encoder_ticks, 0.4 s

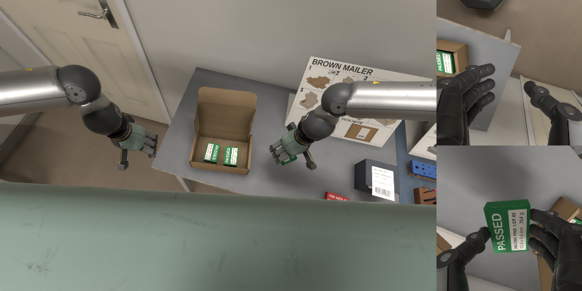R joints 80 50 -116 117 -57 -24 36, 412 -224 140, 10 4 -99, -44 90 0, 51, tips 0 -35 145, 23 34 146, 0 34 147, -23 34 147. L joints 72 63 -95 132 -75 -26 66, 370 266 206, 12 -1 -99, -1 100 -1, 40, tips 0 30 145, 23 -28 146, 0 -28 147, -23 -28 146. Torso joints 917. Base. Head 3 66. Camera 115 3 821, 41 2 -91, 5 -100 0
2962,2614,733,3381,1396,1774,2453,51,0,-35,145,23,34,146,0,34,147,-23,34,147,2864,2770,966,3548,1190,1747,2796,40,0,30,145,23,-28,146,0,-28,147,-23,-28,146,917,0,0,2048,2083,2794

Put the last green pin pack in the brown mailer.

2921,2420,765,3391,1302,1713,2845,36,0,-18,141,23,24,145,0,23,145,-23,24,145,2862,2770,966,3546,1192,1746,2793,40,0,30,145,23,-28,146,0,-28,147,-23,-28,146,918,0,0,2048,2082,2792
